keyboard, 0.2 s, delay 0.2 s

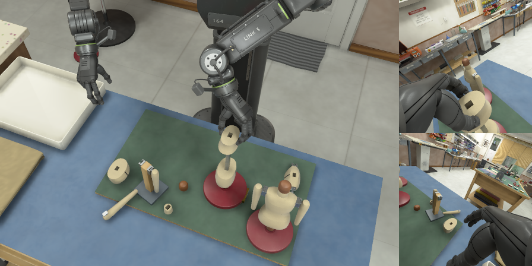R -285 904 805, 30 95 -6, -20 0 -98, 72, tips 13 -3 105, 19 82 106, 5 82 105, -8 34 55, -18 32 50. L 81 846 598, -16 94 -28, -85 1 52, 35, tips 13 -12 105, 20 -61 105, 5 -59 106, -9 -36 47, -18 -35 42. Base. Camera 1149, 0 81 58, 100 0 0

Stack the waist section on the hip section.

L> x15
